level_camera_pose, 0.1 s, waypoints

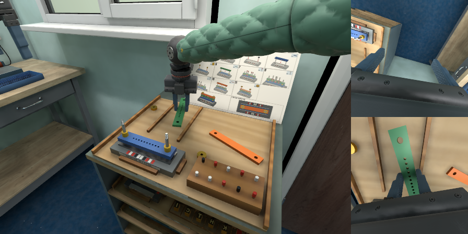R 12 349 574, 0 100 0, 98 0 -18, 30. L -430 106 473, 0 100 0, -93 0 37, 110. Base. Camera 431, -2 56 83, 100 3 0
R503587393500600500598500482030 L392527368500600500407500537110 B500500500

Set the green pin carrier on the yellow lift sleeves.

R499580388500600500600500506019
